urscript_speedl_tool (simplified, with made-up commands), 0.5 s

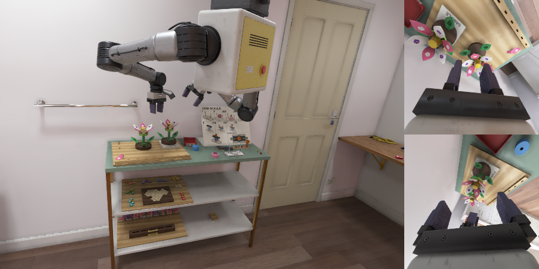R -50 256 1399, -47 88 3, 68 38 -62, 94. L -229 308 1268, 0 100 0, -61 0 -79, 39. Base. Camera 1280, 3 32 95, 100 -8 0

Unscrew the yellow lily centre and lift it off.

right: speedl(in_tool([0.000, 0.000, 0.000, 0.00, 0.00, 0.00]), a=5)
right: rq_move(0)
left: speedl(in_tool([0.000, 0.000, 0.000, 0.00, 0.00, 0.00]), a=5)
left: rq_move(150)
set_base([0.083, 0.125, -0.076])
